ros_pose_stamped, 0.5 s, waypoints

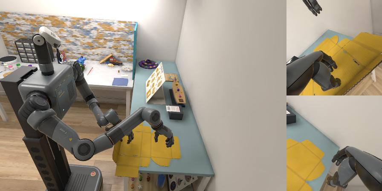R 701 -117 1075, -11 0 -99, 99 6 -11, 46, tips 17 15 124, 26 79 125, 6 78 125, -15 79 121. L 469 1 910, -4 0 -100, -99 10 4, 31, tips 17 -23 124, 26 -71 125, 6 -70 125, -15 -70 121. Base. Camera 576 -792 1838, -1 83 -56, 100 5 7
right_pose: {position: {x: 0.7013, y: -0.1169, z: 1.0746}, orientation: {x: -0.686, y: -0.725, z: 0.040, w: 0.040}}
right_gripper: {position: 0.0465}
right_thumb: {thumb_x: 0.0169, thumb_y: 0.0155, thumb_z: 0.1236}
right_index: {index_x: 0.0264, index_y: 0.0787, index_z: 0.1247}
right_middle: {middle_x: 0.0056, middle_y: 0.0782, middle_z: 0.1247}
right_ring: {ring_x: -0.0155, ring_y: 0.0789, ring_z: 0.1207}
left_pose: {position: {x: 0.4688, y: 0.0009, z: 0.9098}, orientation: {x: 0.672, y: -0.740, z: -0.014, w: 0.015}}
left_gripper: {position: 0.0310}
left_thumb: {thumb_x: 0.0171, thumb_y: -0.0229, thumb_z: 0.1237}
left_index: {index_x: 0.0257, index_y: -0.0705, index_z: 0.1245}
left_middle: {middle_x: 0.0056, middle_y: -0.0704, middle_z: 0.1246}
left_ring: {ring_x: -0.0147, ring_y: -0.0704, ring_z: 0.1209}
base: {forward: 0.0000, left: 0.0000, turn_left: 0.000}

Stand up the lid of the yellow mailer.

right_pose: {position: {x: 0.7010, y: -0.1160, z: 1.0745}, orientation: {x: -0.686, y: -0.726, z: 0.039, w: 0.039}}
right_gripper: {position: 0.0461}
right_thumb: {thumb_x: 0.0174, thumb_y: 0.0157, thumb_z: 0.1234}
right_index: {index_x: 0.0269, index_y: 0.0784, index_z: 0.1247}
right_middle: {middle_x: 0.0056, middle_y: 0.0779, middle_z: 0.1244}
right_ring: {ring_x: -0.0154, ring_y: 0.0791, ring_z: 0.1207}
left_pose: {position: {x: 0.4672, y: 0.0025, z: 0.8898}, orientation: {x: 0.672, y: -0.740, z: -0.009, w: 0.013}}
left_gripper: {position: 0.0311}
left_thumb: {thumb_x: 0.0172, thumb_y: -0.0230, thumb_z: 0.1237}
left_index: {index_x: 0.0255, index_y: -0.0706, index_z: 0.1247}
left_middle: {middle_x: 0.0056, middle_y: -0.0703, middle_z: 0.1238}
left_ring: {ring_x: -0.0149, ring_y: -0.0704, ring_z: 0.1208}
